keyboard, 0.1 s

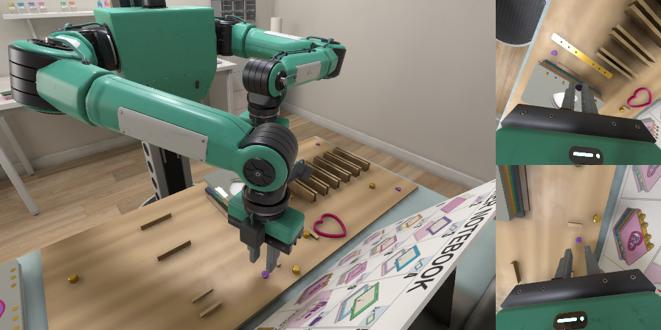R 24 387 292, 0 100 -1, 82 0 -58, 23. L 33 355 553, 0 100 0, 87 0 -49, 12. Base. Camera 449, 0 55 84, 100 0 0

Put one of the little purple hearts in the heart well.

L> a8 f4 s13 e6 x12
